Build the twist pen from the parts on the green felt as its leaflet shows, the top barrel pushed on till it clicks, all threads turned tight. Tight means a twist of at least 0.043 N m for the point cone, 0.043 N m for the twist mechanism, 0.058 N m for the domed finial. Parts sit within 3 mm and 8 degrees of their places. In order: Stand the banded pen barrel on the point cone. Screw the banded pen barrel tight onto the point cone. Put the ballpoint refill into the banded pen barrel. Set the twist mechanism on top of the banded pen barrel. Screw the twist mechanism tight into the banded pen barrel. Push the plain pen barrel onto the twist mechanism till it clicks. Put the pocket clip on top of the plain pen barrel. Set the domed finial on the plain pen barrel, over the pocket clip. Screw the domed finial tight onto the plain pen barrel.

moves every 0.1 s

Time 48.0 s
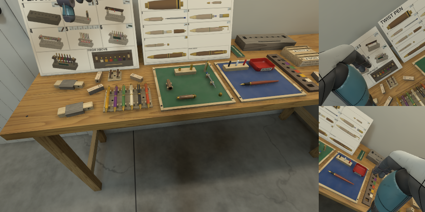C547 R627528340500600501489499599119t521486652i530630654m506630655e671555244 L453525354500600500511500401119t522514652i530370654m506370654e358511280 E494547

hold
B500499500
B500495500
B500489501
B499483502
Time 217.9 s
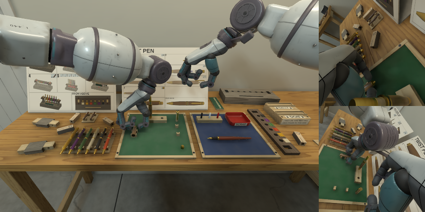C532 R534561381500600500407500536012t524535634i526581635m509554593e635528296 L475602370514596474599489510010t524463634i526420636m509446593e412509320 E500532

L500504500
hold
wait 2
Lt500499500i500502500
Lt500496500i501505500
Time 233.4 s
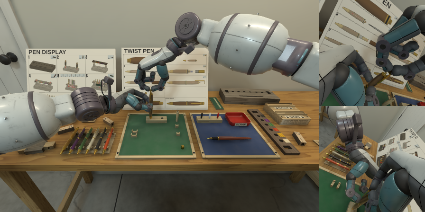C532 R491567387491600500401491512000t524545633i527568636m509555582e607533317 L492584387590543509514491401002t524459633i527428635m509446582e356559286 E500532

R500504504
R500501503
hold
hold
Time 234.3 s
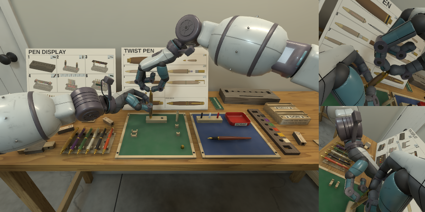C532 R491568388490599501401490512000t524545633i527568636m509555582e607534317 L492584387590543509514491401002t524459633i527428635m509446582e356559286 E500532

R502502499500500502500
R502501500
hold
hold
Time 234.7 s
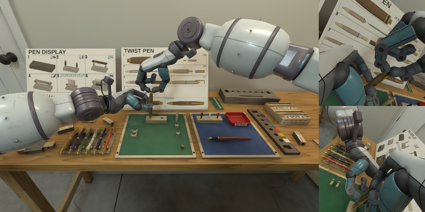C532 R492569388488599501401488512000t524545633i527568636m509555582e608535316 L492584387590543509514491401002t524459633i527428635m509446582e356559286 E500532

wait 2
R500500500
R500501500
hold
R500501499
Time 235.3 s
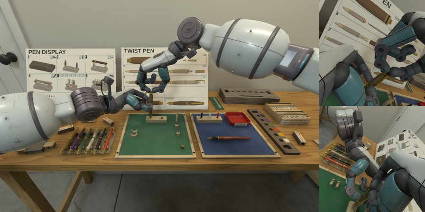C532 R492569388488599501401488512000t524545633i527568636m509555582e608536316 L492584387590543509514491401002t524459633i527428635m509446582e356559286 E500532

R500501499
hold
R500501499
hold
hold
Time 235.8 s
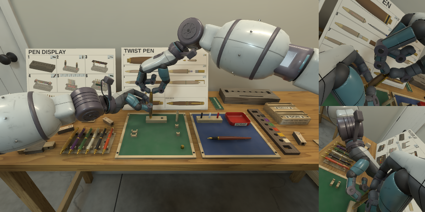C532 R492569387488599501401488512000t524545633i527568636m509555582e609536316 L492584387590543509514491401002t524459633i527428635m509446582e356559286 E500532

R500501500
R500501501
R500501501
hold
R500501500
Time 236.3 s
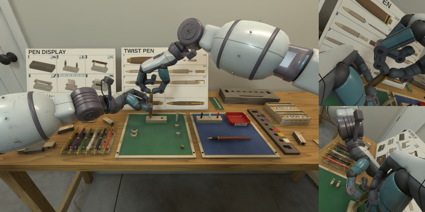C532 R492570387488599501401488512000t524545633i527568636m509555582e609536316 L492584387590543509514491401002t524459633i527428635m509446582e356559286 E500532

hold
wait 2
Rt500502499i500498499 Lt501492497i501507497m500499501
Rt500501500i500499500 Lt502485493i502514492
Rt500499500i500501500 Lt503478489i504520488m500499499
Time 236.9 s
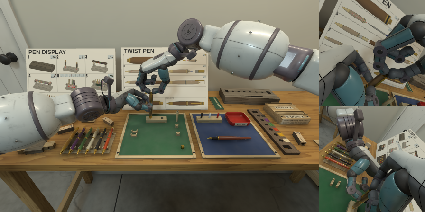C532 R492570387488599501401488512000t524545633i527569636m509555582e609536316 L492584387590543509514491401001t524458633i527428635m509445583e356559286 E500532

Lm500499497
Rt500498500i500502500 Lt504479489i505521487
Rt500498500i500502500 Lm500500497
Rt500495500i499505500m500500501
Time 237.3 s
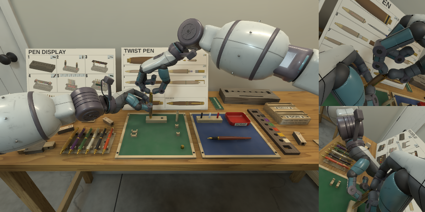C532 R492570387488599501401488512000t524544633i527570636m509555582e609536316 L492584387590543509514491401000t524457632i527428636m509444580e356559286 E500532

Rt500492500i499509499m500499505
Rt500494500m500500507
Rt500498500m500500507
Rm500500505
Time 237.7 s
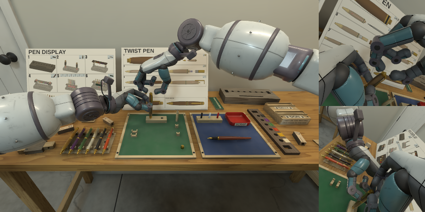C532 R492570387488599501401488512010t524537633i526579635m509555589e609536316 L492584387590543509514491401000t524457632i527429636m509445579e356559286 E500532

L500501500
Rm500500502
hold
R500497500
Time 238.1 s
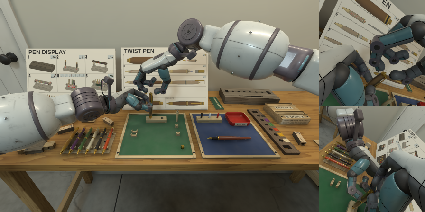C532 R492570387488599501401488512009t524537633i526579635m509554593e609536316 L492584387590543509514491401000t524457632i527429636m509445579e356559286 E500532

R499493500
R500486499500501500500
R503481496500503499500
R511483486500509498500e519482488
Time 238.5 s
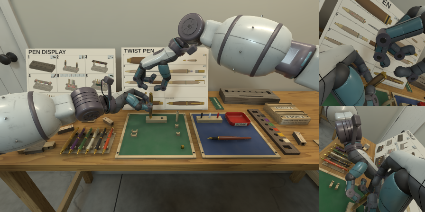C532 R492566387488599501402488513009t524537633i526579635m509554593e609534316 L492584387590542509514491401000t524457632i527429636m509445579e356559286 E500532

R523491470499520497500e538475475
R532498458498528496500e553472462
R536500453498531496500e552471458
R535502453498531496500e544472459
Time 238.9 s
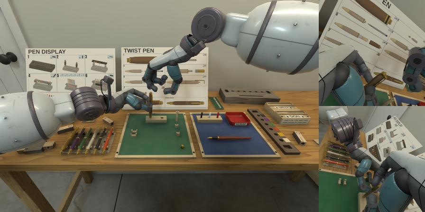C532 R502563375493600502409493540009t524537633i526580635m509554593e626523303 L492584387590542509514491401000t524457632i527429636m509445579e356559286 E500532

R534501454498531496500
R530509459498527496500
R524518468498520497500
R517530480498512498500
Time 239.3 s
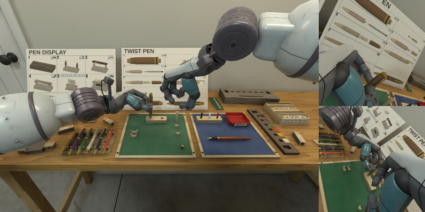C532 R516567356499600502433498574009t524537633i526580635m509554593e639518291 L492584387590542509514491401000t524457632i527429636m509445579e356559286 E500532

R510536489e509510493
R506541492
R505541493
R505541493
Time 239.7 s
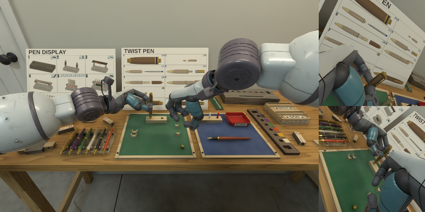C532 R519580352500600500437499577009t524537633i526580635m509554593e643524288 L492584387590542509514491401000t524457632i527429636m509445579e356559286 E500532

R505540494e504516498
R504536494e504515498
R504529495e503513498
R503520497
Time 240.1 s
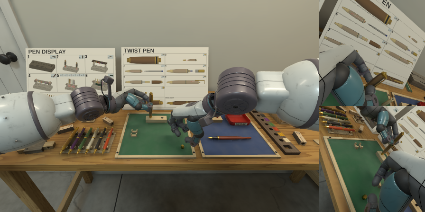C532 R521596349500600500436500577009t524537633i526580635m509554593e644530287 L492584387590542509514491401000t524457632i527429636m509445579e356559286 E500532

R501508500
hold
hold
hold
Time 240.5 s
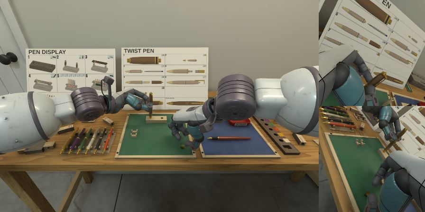C532 R521599349500600500437500577009t524537633i526580635m509554593e645531287 L492584387590542509514491401000t524457632i527429636m509445579e356559286 E500532

R500500500 Lt505480490i505522486
hold
R500503500
R500506499
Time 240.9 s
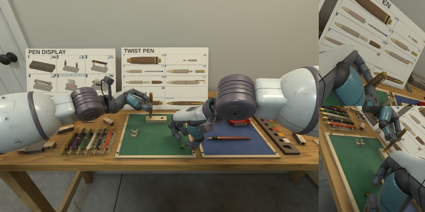C532 R521599349500600500436500577009t524537633i526580635m509554593e645531287 L492584387590542509514491401000t524457633i527429636m509445579e356559286 E500532

R500510499
R500512499
R500512499
R499509500
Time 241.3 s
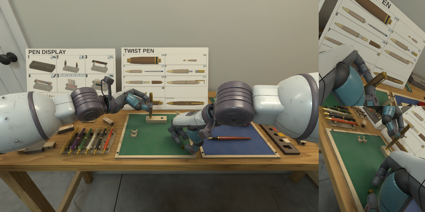C532 R521603349500600500437500577009t524537633i526580635m509554593e645534287 L492584387590542509514491401000t524457633i527429636m509445579e356559286 E500532

R499505500
hold
hold
hold
Rt500503500i500497500
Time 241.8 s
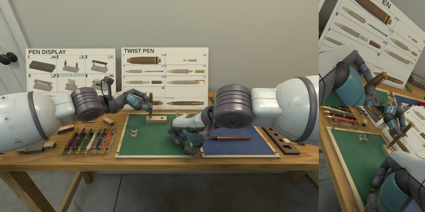C532 R521605349500600500436500577009t524537633i526579635m509554593e644534287 L492584387590542509514491401000t524457633i527429636m509445579e356559286 E500532

Rt500504500i500495500
Rt500504500
Rt500503500i501495500
Rt500502500i501495500
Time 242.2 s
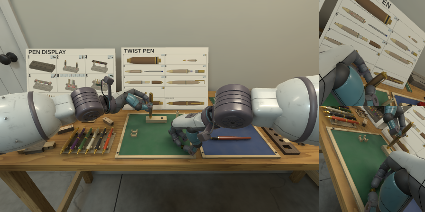C532 R521605349500600500436500577002t524542633i527574635m509554593e644534287 L492584387590542509514491401000t524457633i527429636m509445579e356559286 E500532

Rt500502500i501495500
Rt500503500i500495500
Rt500500499i500500499
Rt500502498i500499498m500500497
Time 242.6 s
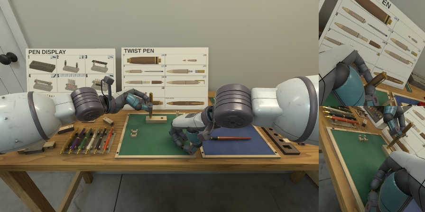C532 R521605349500600500436500577000t524542633i527571635m509554593e644534287 L492584387590542509514491401000t524457633i527429636m509445579e356559286 E500532

Rt501503498i501498498m500499496
R500499500t501504499i501497499m500499496
R500496500m500500496
R500493500i500497499m500500496
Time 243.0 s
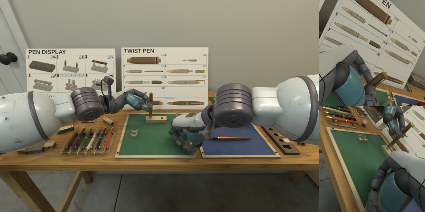C532 R521604349500600500437500577000t524544633i528570635m509554588e645534287 L492584387590542509514491401000t524457633i527429636m509445579e356559286 E500532

R500492500i500496499m500500496
R500488500m500500496e498491500
R500482500t500504499m500500496
R500469500
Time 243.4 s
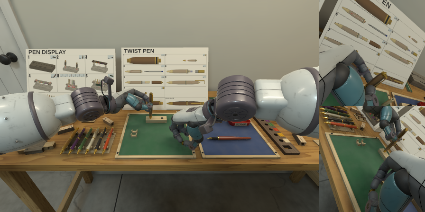C532 R521599349500600500437500577000t524543633i527570635m509554582e645531287 L492584387590542509514491401000t524457633i527429636m509445579e356559286 E500532

R500454500i501496498m500501497e499479497
R500442501e499472496 Le500501500
R499438501e499470495
R496442505499498500500t501504498m500501499
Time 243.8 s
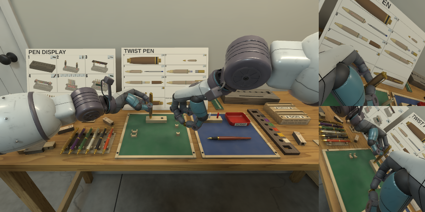C532 R521576349500600501436499577000t524544633i528570635m509555580e645522285 L492584387590542509514491401000t524457633i527429636m509445579e356560286 E500532

R491449513499493500500
R481465525500486500500
R472484538501478500500
R465498547501473501500e463507539
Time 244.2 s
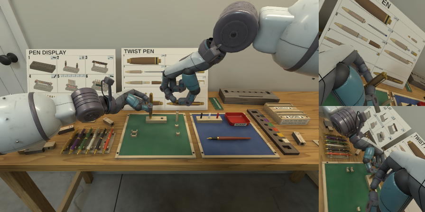C532 R513563360500600501421499561000t524544633i528570635m509556579e638518292 L492585388590543509514491401000t524457633i527429636m509445579e356560286 E500532

R463503551501471502500
R462501551501471502500
R463502549501471502500
R467503544502474502500e447519538
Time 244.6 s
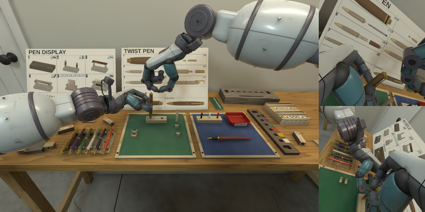C532 R498563380497600501403496525000t524544633i528570635m509556579e618524309 L492584387590543509514491401000t524457633i527429636m509445579e356559286 E500532

R475507534502480501500 Lt505480491i505522485
R485507521502488500500
R493508508501495500500
R499505502
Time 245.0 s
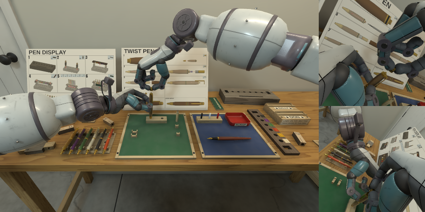C532 R492567387496600501401496510000t524544633i528570635m509556579e606530317 L492585388590542509514491401000t524457633i527429636m509445579e356560286 E500532

hold
hold
hold
hold
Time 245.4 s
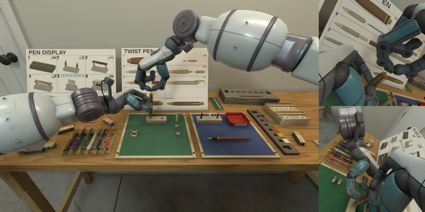C532 R492567387496600502401496510000t524544633i528570635m509556579e606530317 L492585388590542509514491401000t524457633i527429636m509445579e356560286 E500532

hold
R500502500501500501500
R500504501502500501500
R500505501
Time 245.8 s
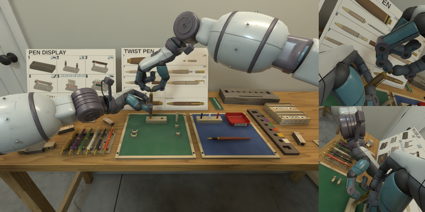C532 R492568387495600503401495510000t524544633i528570635m509556579e606531317 L492585388590542509514491401000t524457633i527429636m509445579e356560286 E500532

R499504501501500501500
R499503500
R499503500
R500503500
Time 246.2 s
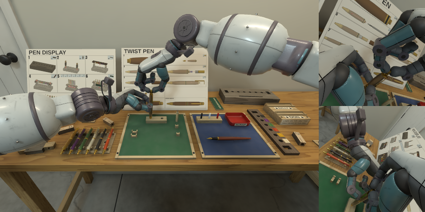C532 R492569388494600504401494510000t524544633i528570635m509556579e607532317 L492585388590542509514491401000t524457633i527429636m509445579e356560286 E500532

Rt502503499
R500502500t502502499i500498499m500500501
Ri500497499m500499503
Ri500498499m500499504
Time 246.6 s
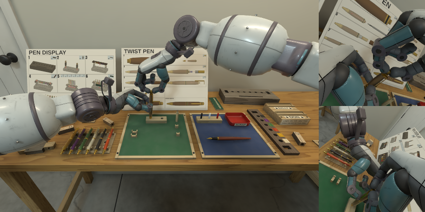C532 R492570388494600504401494510000t525543633i527570635m509555581e607532317 L492585388590542509514491401000t524457633i527429636m509445579e356560286 E500532

hold
Rt501503499i501497499
R500501500500508500500t501505498i501495498m500500499
R501501500500521500500t501506498m500501497e514483491
